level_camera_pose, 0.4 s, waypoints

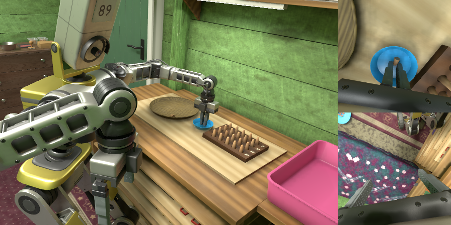R -79 382 399, 0 100 0, 23 0 97, 110. L 208 602 1154, -2 100 -3, 81 0 -59, 9. Base. Camera 636, 3 43 90, 100 -6 0
R480596350500600500523500597110 L552651539498600497581500441009 B500500500

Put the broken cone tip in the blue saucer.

L552651539498600497581500441025
